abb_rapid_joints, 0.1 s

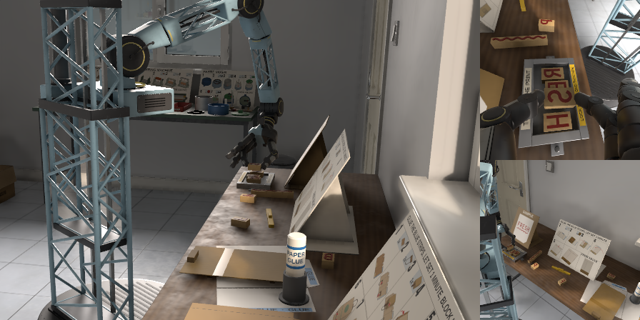R joints 14 62 10 97 147 -68 81, 541 -158 72, -65 -30 -70, -46 88 5, 44, tips 0 -35 176, 30 102 174, 0 32 178, -30 95 176. Torso joints 563. Base. Camera -985 -1571 581, 69 68 -23, 70 -71 2
MoveAbsJ [13.8,62.3,9.8,97.4,146.9,-67.6,81.2], vmax, fine, tool0;
g_MoveTo 44.2;
Set_thumb [0.0,-35.5,175.6];
Set_index [30.3,102.3,173.8];
Set_middle [0.0,32.0,177.7];
Set_ring [-30.3,95.0,175.7];
Set_torso [562.6];
Set_base [0.0,0.0,0.0];

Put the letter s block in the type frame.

MoveAbsJ [13.5,62.6,9.8,97.2,146.5,-67.9,80.7], vmax, fine, tool0;
g_MoveTo 29.4;
Set_thumb [0.0,-20.2,171.8];
Set_index [30.3,107.8,170.0];
Set_middle [0.0,9.1,170.7];
Set_ring [-30.3,94.7,175.9];
